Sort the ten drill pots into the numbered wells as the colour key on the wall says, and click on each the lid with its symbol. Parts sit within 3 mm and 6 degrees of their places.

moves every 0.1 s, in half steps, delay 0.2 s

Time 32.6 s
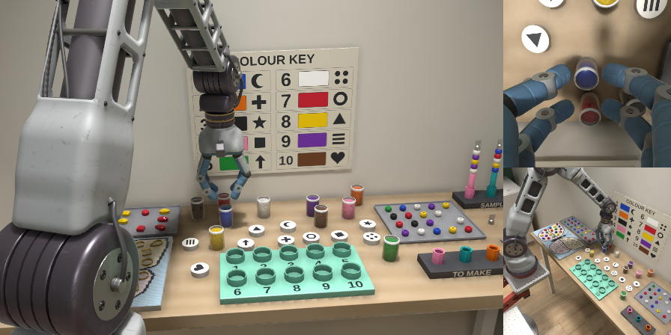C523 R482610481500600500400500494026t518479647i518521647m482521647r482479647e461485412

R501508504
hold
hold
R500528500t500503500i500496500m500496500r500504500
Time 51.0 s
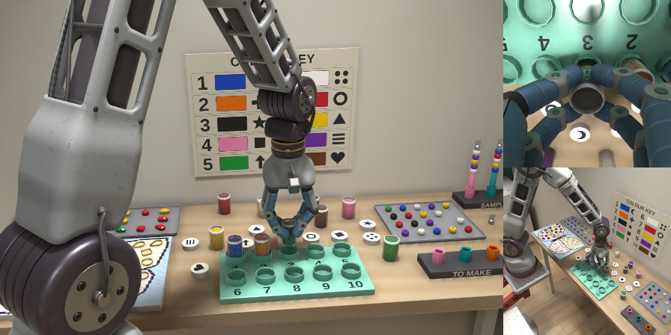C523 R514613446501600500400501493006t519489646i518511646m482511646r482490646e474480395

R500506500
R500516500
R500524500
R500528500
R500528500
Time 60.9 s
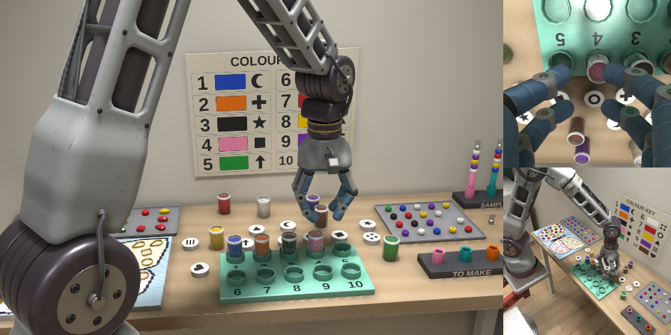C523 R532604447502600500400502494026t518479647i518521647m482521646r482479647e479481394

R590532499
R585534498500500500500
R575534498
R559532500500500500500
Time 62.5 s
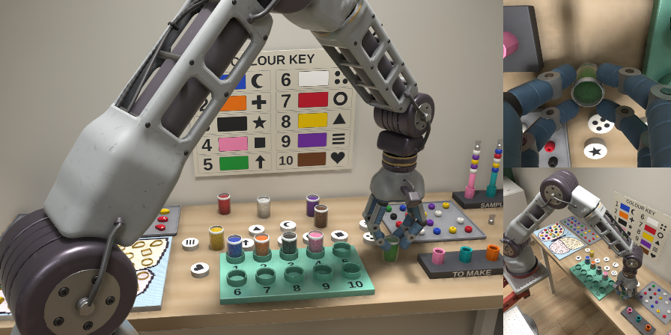C523 R563622446500600500400500494015t518484647i518516647m482515646r482484647e504498403

Rt500503499i500494498m500494498r500506498
Rt500501500i500498500m500498500r500502500
Rt500503499i500496499m500496499r500504499
Rr500504499
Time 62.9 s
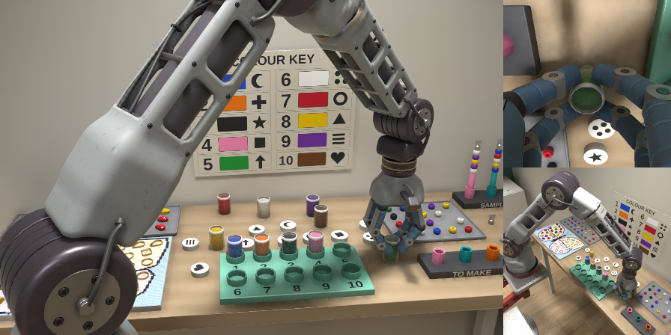C523 R564624446500600500400500494008t518488646i518511646m482511646r482488646e505499404

R500498500i500496498
R497482500
R493462500
R477444502i500497499
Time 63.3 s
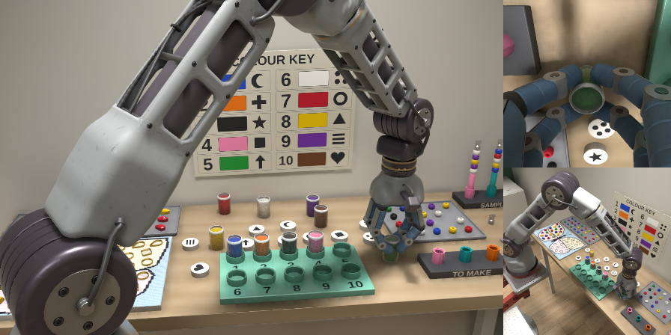C523 R563623446500600500400500494006t519489646i518511646m482511646r482489646e505499404

R460440502
R440450501500500497500
R427472501
R424492503
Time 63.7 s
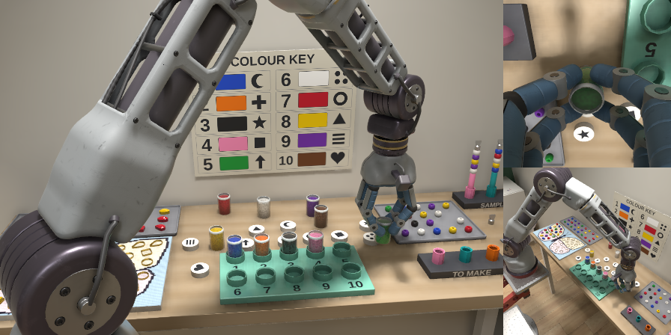C523 R558612446501600500400501494006t519489646i518511646m482511646r482489646e499493401

R434506503
R451512503
R467514502
R484508502500500500500
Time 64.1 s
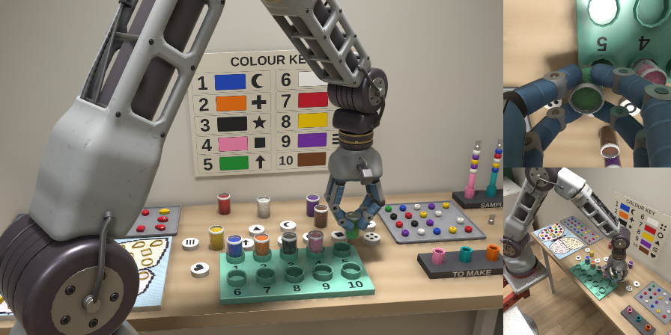C523 R543611447502600500400502494006t519489646i518511646m482511646r482489646e489487399

hold
R500500500
hold
R500502500
R500510500501500502500
R500520500504500502500
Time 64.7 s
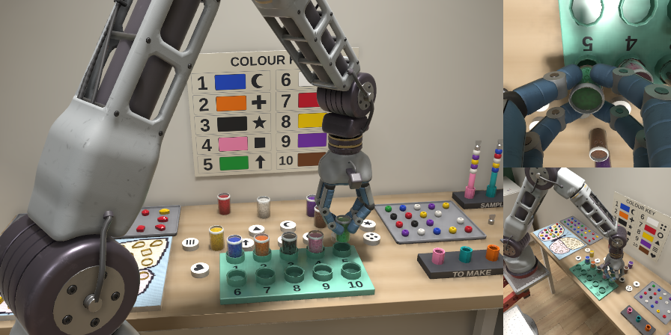C523 R540613447502600500400502494006t519489646i518511646m482511646r482489646e487486399

R500528500
R500528500
R500526500
R500520500
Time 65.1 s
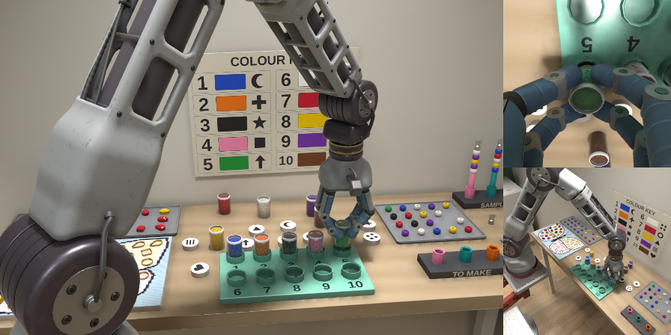C523 R540616447501600501400501494006t519489646i518511646m482511646r482489646e489487400

R500512500
hold
hold
Rt500501500i500498500r500503499
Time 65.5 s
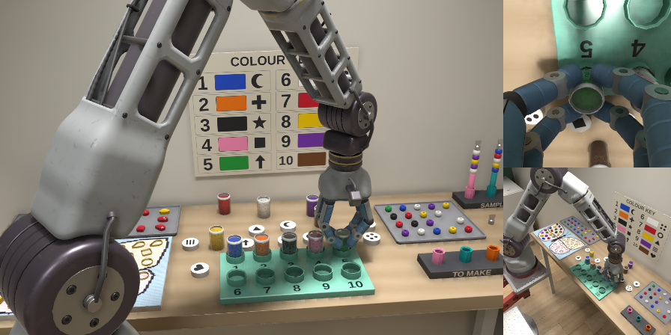C523 R540620447501600501400501494006t519489646i518511646m482511646r482489646e491489402

R500498500i500499500m500499500r500501500
Rt500499500i500501500m500501500r500499500
hold
Rt500499500m500501500r500499500
Rt500498500i500501500m500502500r500499500
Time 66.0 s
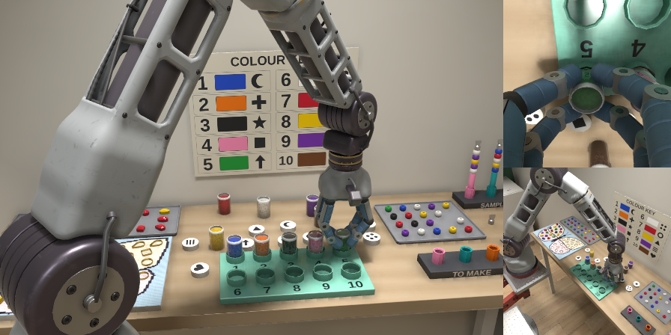C523 R540620447501600501400501494007t519488646i518511646m482511646r482489646e491489402

Rt500496500i500504500m500504500r500496500
Rt500492500i500509500m500509500r500491500
hold
R500490500
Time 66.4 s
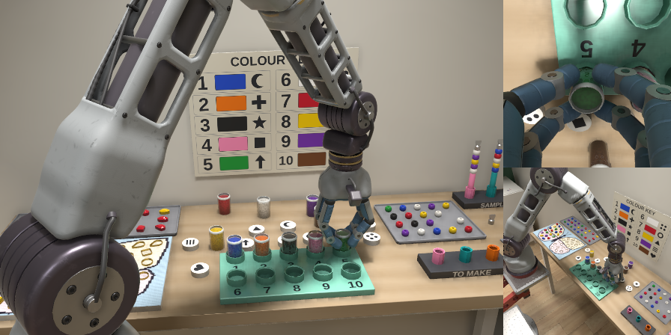C523 R540620447501600501400501494011t519486646i518513646m482513646r482487646e491489402

R500474500
R496446505
R491420511
R473418531
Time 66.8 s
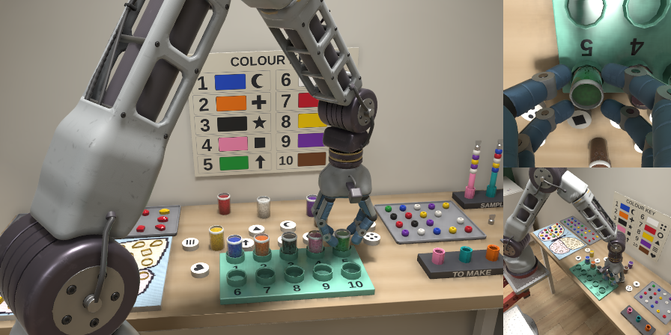C523 R540618447501600501400501494025t519479646i518521646m482521646r482479646e490488401

R452442557498500501500
R437474574
R433498582
R432514583
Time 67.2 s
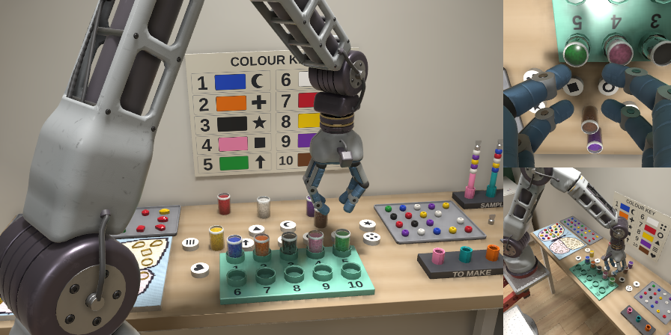C523 R535603454501600501400501494026t519479646i518521646m482521646r482479646e481483398

R432522583
R430524582
R432528580
R437528577
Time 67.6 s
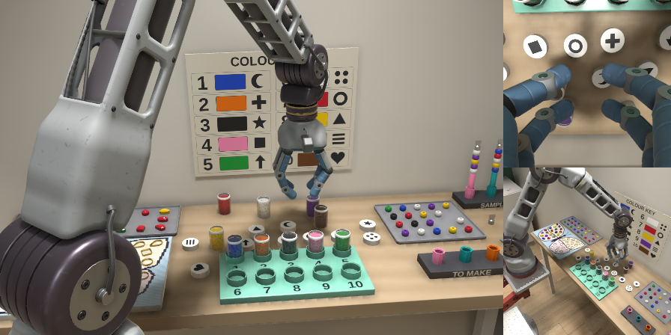C523 R521605471501600500400501494026t519479646i518521646m482521646r482479646e477486407

R442528571500500503500
R454526555
R470524537
R484516519
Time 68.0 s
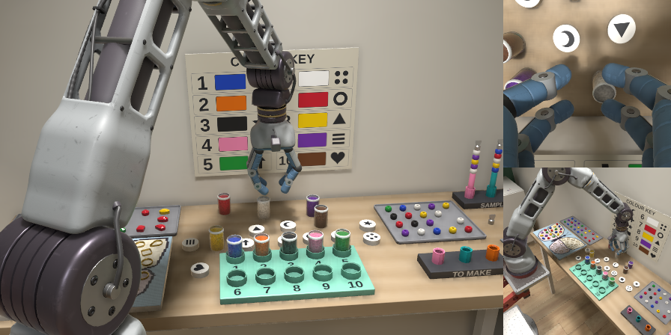C523 R507610487501600500400501494026t519479646i518521646m482521646r482479646e474491418

R494508509
hold
hold
R500504500t500499500
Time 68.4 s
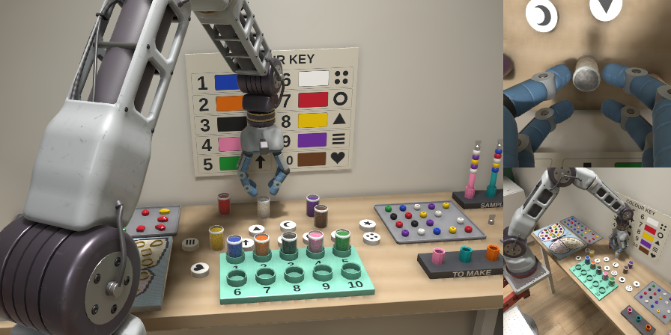C523 R503614492500600500400500494026t519479646i518521646m482521646r482479646e473494422

R502526499t500502500i500497500m500497500r500503500
R502550499t500506500i500494500m500494500r500507500
R500552497t500510500i500491500m500490500r500510500
R499538498t500501500i500497499m500497499r500504499
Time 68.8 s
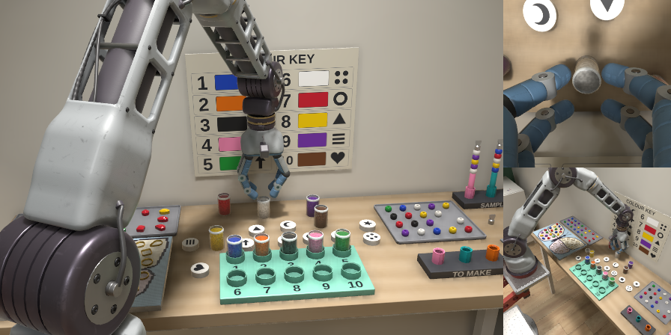C523 R503617492500600500400500494024t519480646i518520646m482520646r482480646e473495423

R500518500t500502499i500495498m500495498r500505498
Rt500501500i500499500m500499500r500502500
Rt500503501i500498501m500498501r500502501
Rt500503501
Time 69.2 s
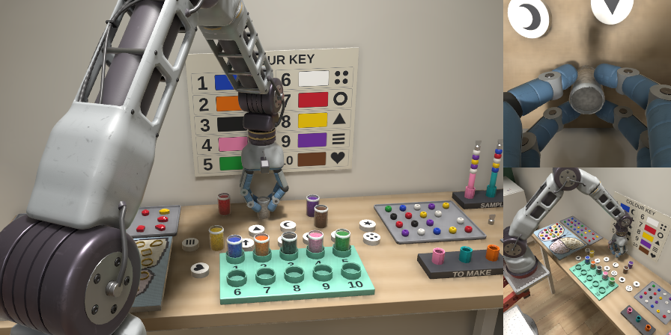C523 R503624492500600500400500494012t519485646i518513645m482513645r482487645e475498427

Rt500499500i500499500m500499500r500501500
Rt500501499i500497499m500497499r500503499
R499496498t500503498i500495498m500495498r500506498
R499478496t500504499
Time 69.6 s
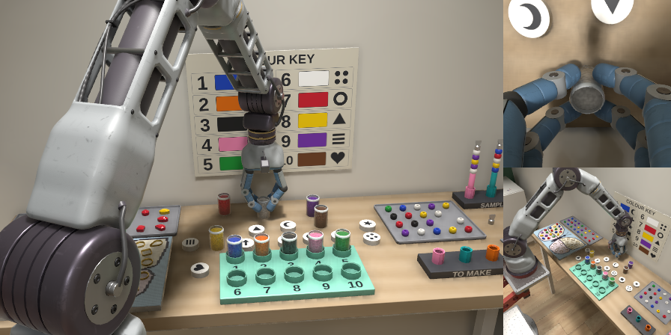C523 R503624492500600500400500494010t519487646i518513646m482512646r482488647e475498427

R498456487i500496499
R494440467
R489432447
R484438426
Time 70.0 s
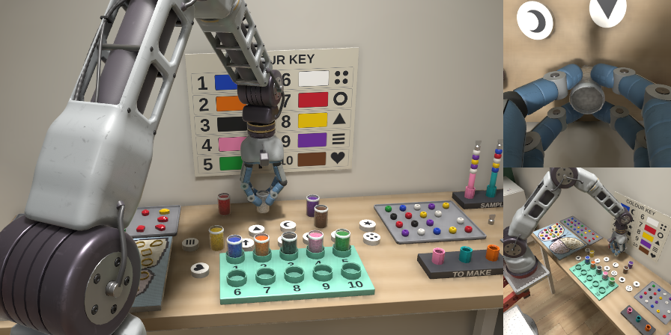C523 R503618490500600500400500494006t519489646i518511646m482511646r482490646e474496424

R483450414
R481462408
R480470406
R479480405
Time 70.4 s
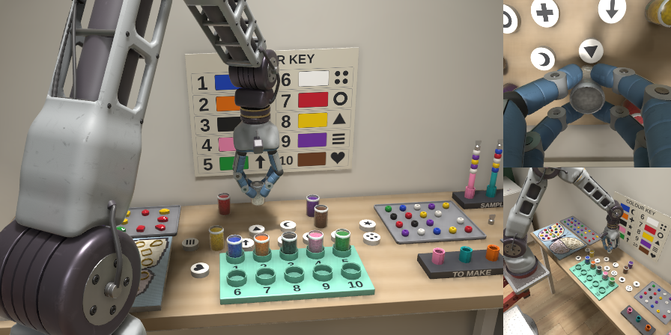C523 R500606474500600500400500494006t519489646i518511646m482511646r482490646e469485409

R480486404
R481494401
R479500402
R480510404
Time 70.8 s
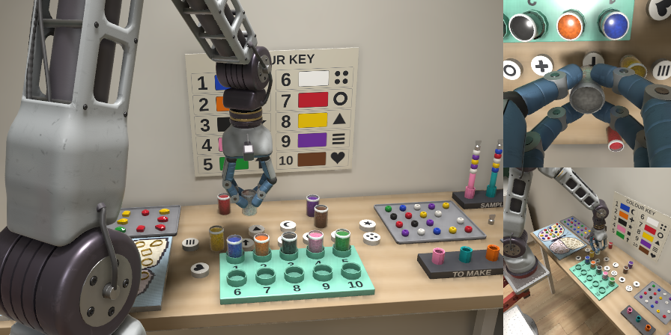C523 R495602454500600501400500494006t519489646i518511646m482511646r482490646e463477393

R480518406
R482530417
R486540432
R493542459
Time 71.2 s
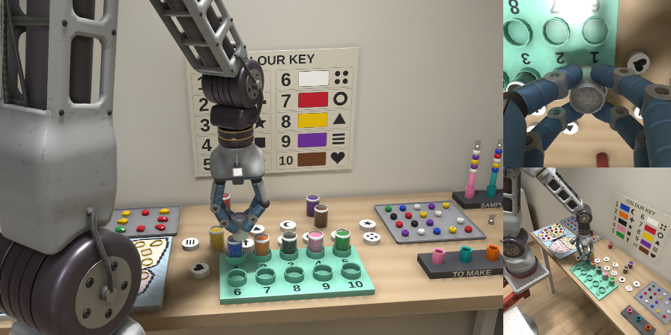C523 R491605434500600500400500494006t519489646i518511646m482511646r482490646e458472380

R497534478
R500520493499500498500
hold
hold
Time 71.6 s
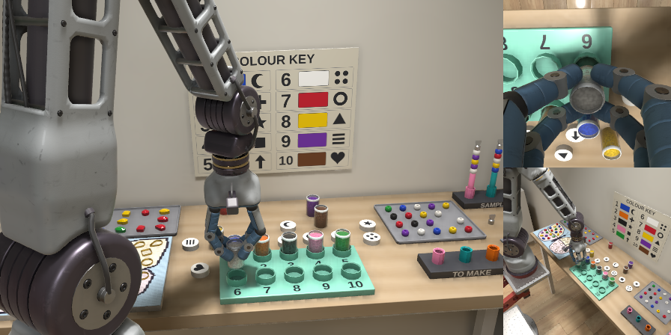C523 R489612426500600500400500494006t519489646i518511646m482511646r482490646e458472380

hold
R498512501
R500522503497500500500
R500528500
R500526500
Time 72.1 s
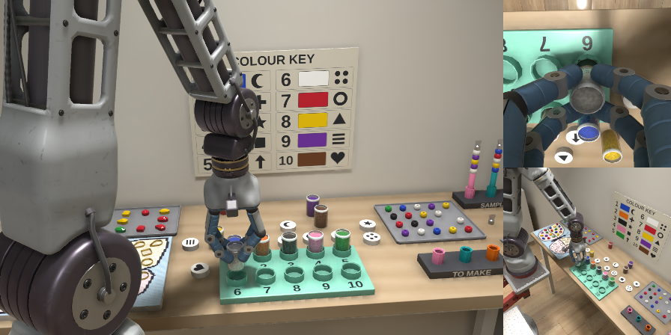C523 R489613427501600500400501494006t519489646i518511646m482511646r482490646e459473381

R500526500
R501520502
R500512500
hold
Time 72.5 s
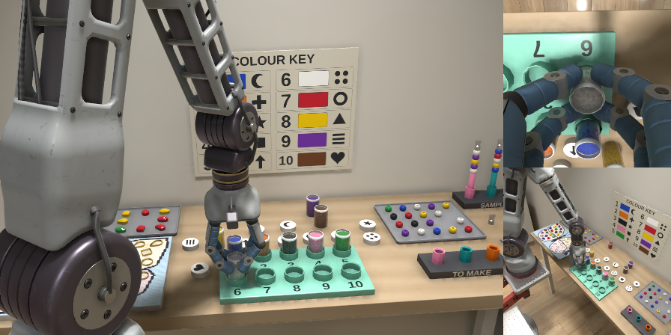C523 R489619427501600499400501494006t519489646i518511646m482511646r482490646e463475387

hold
R500500500t500501500m500498500r500502499
R500498500i500499500m500499500r500501500
Rt500499500i500501500m500501500r500499500
hold
